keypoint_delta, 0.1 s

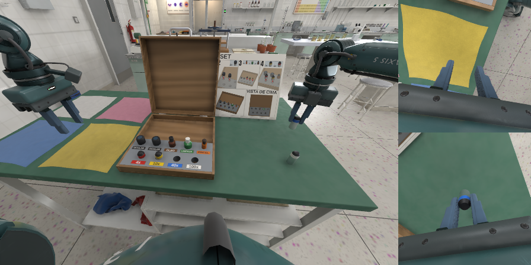R 353 273 399, 1 100 0, 89 -1 -45, 22. L -371 228 309, 0 100 0, -11 0 -99, 41. Base. Head 6 40. Camera 1182, 0 64 76, 100 0 0

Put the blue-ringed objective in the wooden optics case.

R459499477504500495497500503 L500500500 B500500500
